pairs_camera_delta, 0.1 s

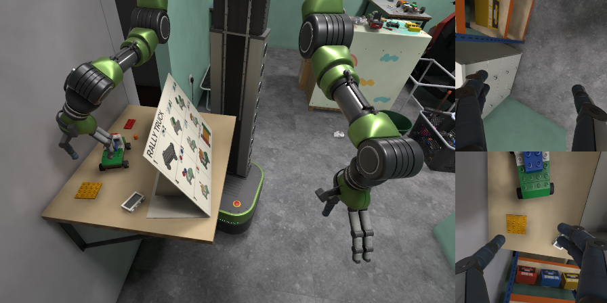R -404 7 727, -4 73 69, 99 -8 14, 82, tips 0 -50 146, 12 49 147, -12 49 147. L 272 189 578, 1 92 40, -14 -40 91, 126, tips 0 75 145, 12 -74 147, -12 -74 147. Base. Camera 662, 4 -73 -69

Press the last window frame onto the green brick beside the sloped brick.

R: position x=+0 y=-1 z=+1 rotation rx=-0.1 ry=+0.0 rz=+0.0 grip=+1 thumb thumb_x=+0 thumb_y=-1 thumb_z=+0 index index_x=+0 index_y=+1 index_z=+0 middle middle_x=+0 middle_y=+0 middle_z=+0 | L: position x=+1 y=-1 z=+0 rotation rx=-0.1 ry=+0.0 rz=+0.0 | base forward=+38 left=+3 turn_left=+0.0
